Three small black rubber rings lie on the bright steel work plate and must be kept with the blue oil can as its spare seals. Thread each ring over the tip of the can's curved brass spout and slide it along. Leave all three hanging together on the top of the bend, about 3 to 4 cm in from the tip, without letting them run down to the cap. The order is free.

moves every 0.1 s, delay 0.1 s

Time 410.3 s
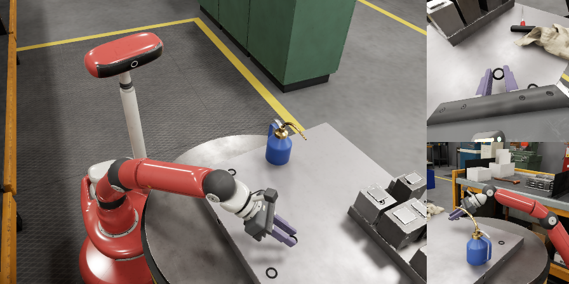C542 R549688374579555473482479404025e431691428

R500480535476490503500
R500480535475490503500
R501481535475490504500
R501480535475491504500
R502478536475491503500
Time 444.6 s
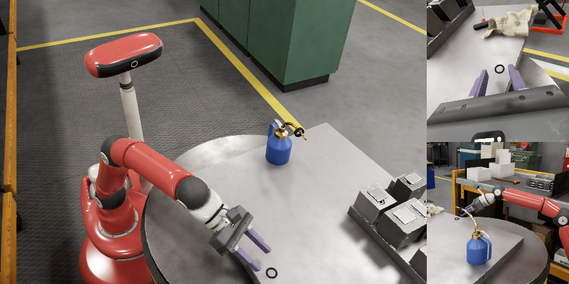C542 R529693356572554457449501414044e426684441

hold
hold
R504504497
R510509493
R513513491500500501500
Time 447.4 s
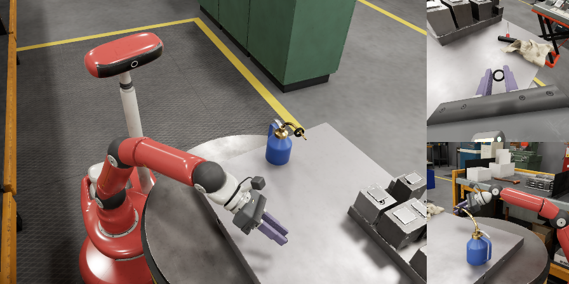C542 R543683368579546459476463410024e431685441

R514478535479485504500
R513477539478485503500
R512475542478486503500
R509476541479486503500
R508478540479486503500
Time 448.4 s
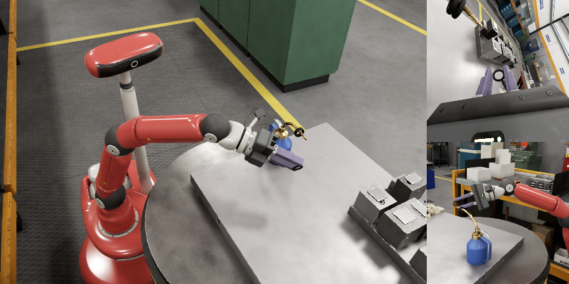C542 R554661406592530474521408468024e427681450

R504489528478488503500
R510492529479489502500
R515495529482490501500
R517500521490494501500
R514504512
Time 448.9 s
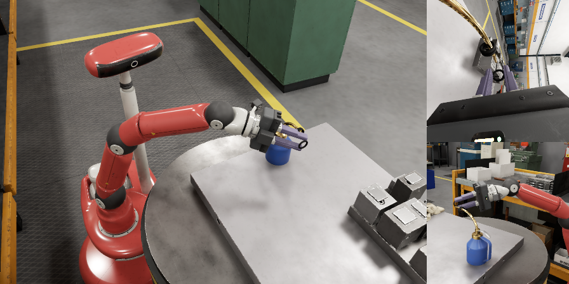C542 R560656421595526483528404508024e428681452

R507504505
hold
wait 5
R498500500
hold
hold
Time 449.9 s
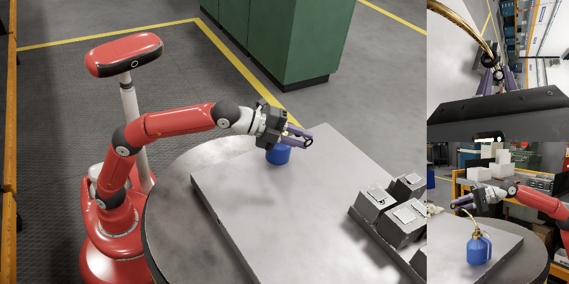C542 R563657423595526483528404509024e432683452

hold
R497501504499500500500
R496501508
R495500510
R495502510
R495502509
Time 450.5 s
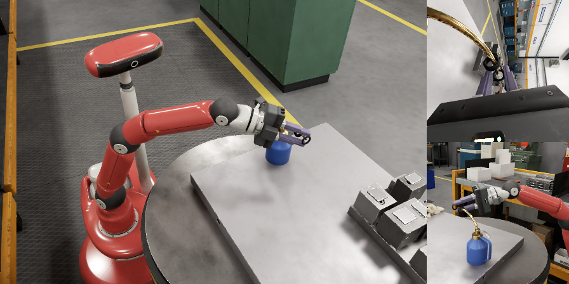C542 R562657426595526483528404510024e430682453

R496502508
hold
R498501501500500500514
hold
hold
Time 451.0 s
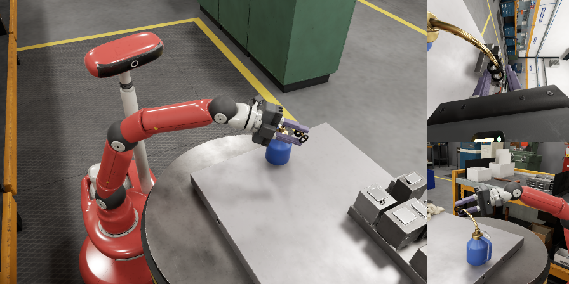C542 R561658429595526483528404510038e428681455

hold
hold
R498500497
R498499493
R497499491
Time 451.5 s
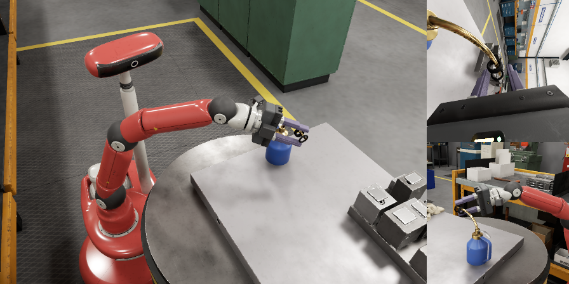C542 R561658427595526483528404510038e428681454

R497500493
R498500496
hold
hold
R498500501500500500484
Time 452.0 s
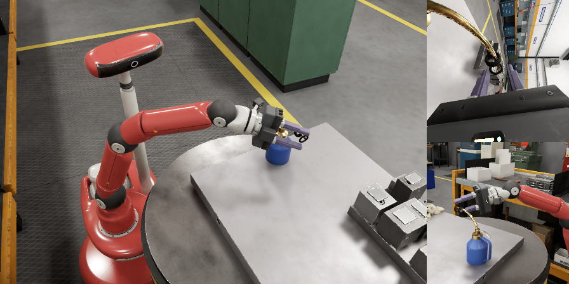C542 R561658425595526483528404510038e428681453

hold
hold
hold
hold
R498500501500500499496
hold
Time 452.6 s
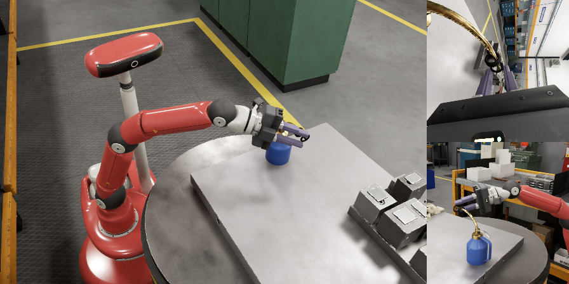C542 R561658425595526483528404510025e428681453

R498500500500500500500
hold
hold
R498500504
R496499507
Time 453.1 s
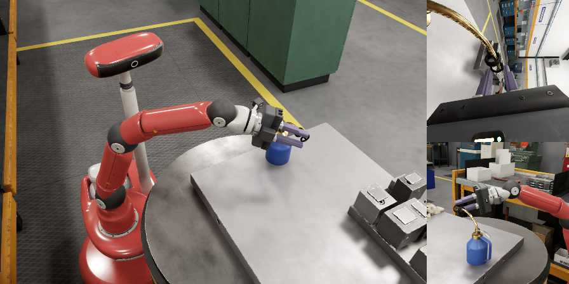C542 R561658425595526483528404510025e428681453

R495499508
R495499508
R496500507
R497500507
hold
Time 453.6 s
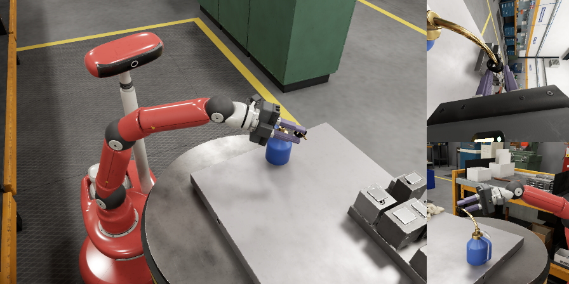C542 R559657429595526483528404510025e426680455

R498501502500500500519
hold
hold
hold
hold
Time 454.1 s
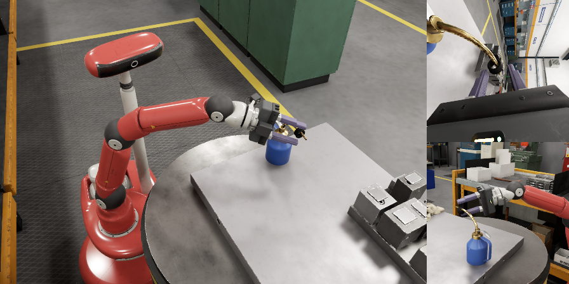C542 R559657429595526483528404510044e426680456

hold
hold
hold
R490498502
R480495504
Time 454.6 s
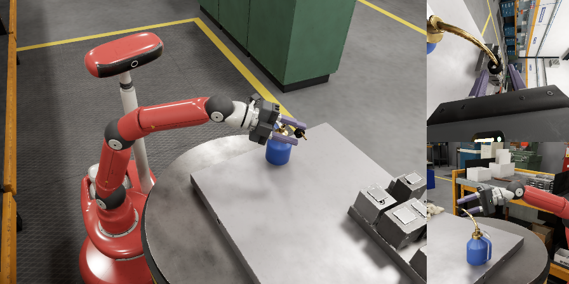C542 R559657429595526483528404510044e426680456

R468491506
R462491507
R459490508
R460490508
R467492506
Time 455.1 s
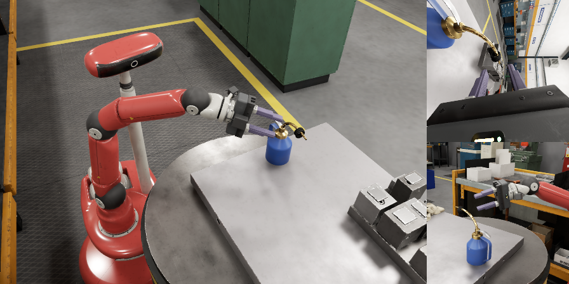C542 R541652432595526483528404510044e411676463

R476494504
R488498502
R495500501
hold
hold
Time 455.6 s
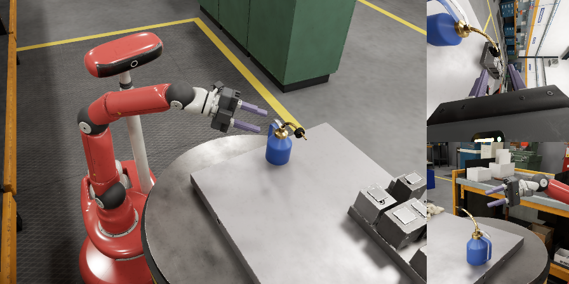C542 R533650434595526483528404510044e403675468

R499500500
hold
hold
hold
hold
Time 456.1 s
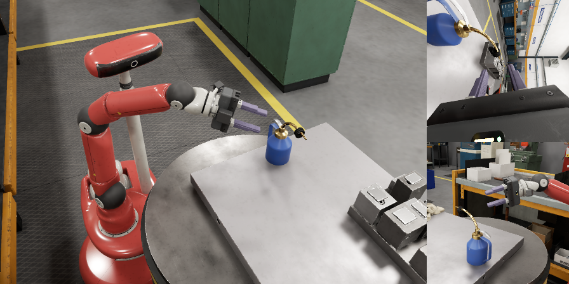C542 R533650434595526483528404510044e403675468

hold
hold
hold
hold
hold
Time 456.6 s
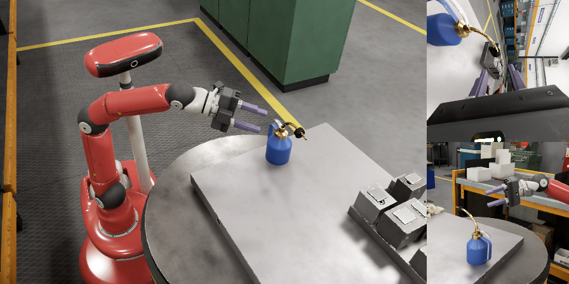C542 R533650434595526483528404510044e403675468

done
